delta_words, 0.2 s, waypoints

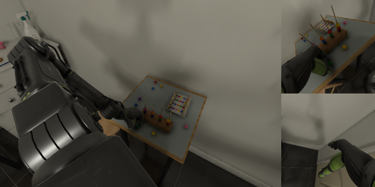R 513 240 -12, 0 100 0, 78 0 62, 96, tips 15 -12 123, 21 106 124, 4 106 125, -13 107 122, -28 104 102. L -17 620 371, 10 99 -12, -72 -1 -69, 9, tips 15 -28 125, 15 -62 125, 6 -43 75, -10 -40 66, -21 -39 60. Base. Head 51 46. Camera 635, 0 72 70, 100 0 0

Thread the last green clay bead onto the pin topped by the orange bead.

R away 1 L right 1 down 3 away 1 tipaway 0 close 9t501486496i502510497m500500497r500500497l500500497 B500500500 E499500
